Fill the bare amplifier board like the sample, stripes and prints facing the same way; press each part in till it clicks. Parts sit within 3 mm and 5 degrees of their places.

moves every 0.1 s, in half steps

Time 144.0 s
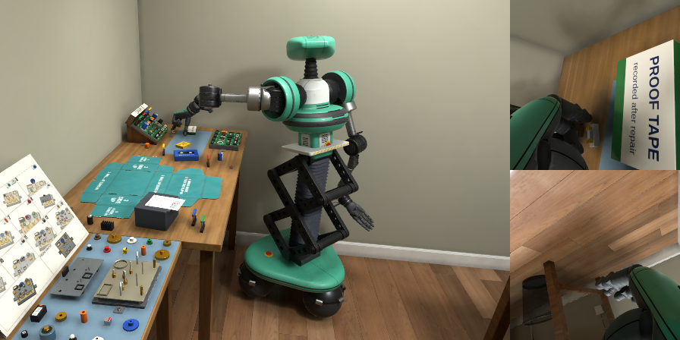C524 R671775716538501408560576526096t515488623i521606624m504606625r487607622l472604602e645672736 L413682774472591470573500432069t515511624i515396624m506456574r490460567l479461559e461612691

L500458500
L501456501
L500466500
L500478500
L500490500
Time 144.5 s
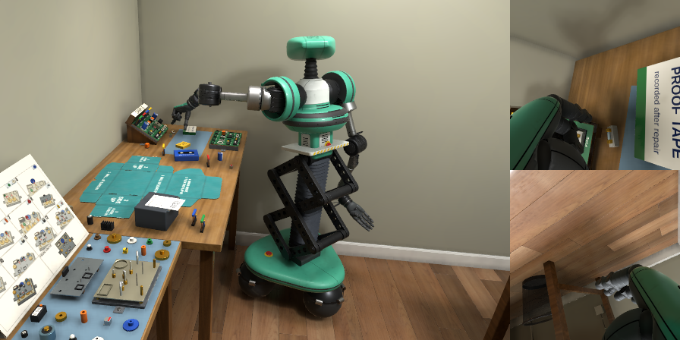C524 R671775716538501408560576526096t515488623i521606624m504606625r487607622l472604602e645672736 L413674774472591470573500432069t515511624i515396624m506456574r490460567l479461559e461609689

hold
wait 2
Lt500493501i500505501
Lt500487501i500511501
Lt500487501i500513501
Lt500492500i499511500
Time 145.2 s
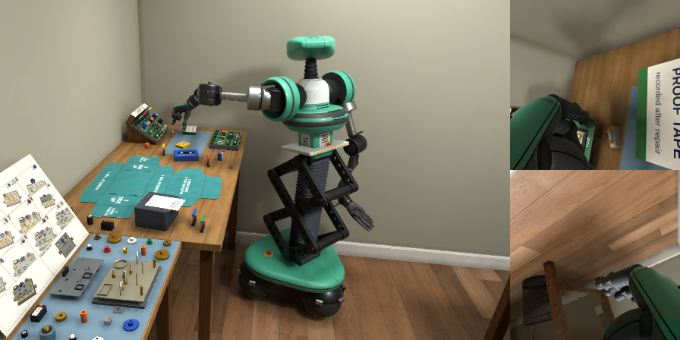C524 R671775716538501408560576526096t515488623i521606624m504606625r487607622l472604602e645672736 L413673774472591470573500432053t515499626i515407626m506456574r490460567l479461559e461609689

Li499511500
Lt500498498i500510500
Lt500492500i500511500
Lt500489500i500506500
Lt500489500i500505500
